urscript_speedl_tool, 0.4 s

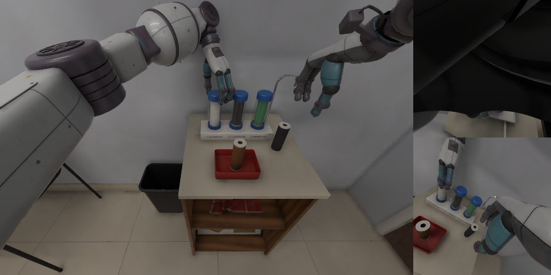R 277 205 390, 0 100 0, 0 0 100, 59, tips 21 18 153, 30 97 154, 6 97 155. L 34 270 567, 0 100 0, -53 1 85, 69, tips 23 -14 153, 29 -103 155, 6 -103 154. Base. Camera 460, 0 65 76, 100 0 0

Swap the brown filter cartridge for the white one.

speedl(in_tool([0.000, 0.000, 0.000, 0.00, 0.00, 0.00]), a=5) # right
rq_move(128) # right
set_thumb([0.000, 0.000, 0.000]) # right
set_index([0.000, 0.000, 0.000]) # right
set_middle([0.000, 0.000, 0.000]) # right
speedl(in_tool([0.004, 0.000, -0.071, 0.00, 0.00, -0.07]), a=5) # left
rq_move(107) # left
set_thumb([0.000, 0.000, 0.000]) # left
set_index([0.000, 0.000, 0.000]) # left
set_middle([0.000, 0.000, 0.000]) # left
set_base([0.000, 0.000, 0.000])
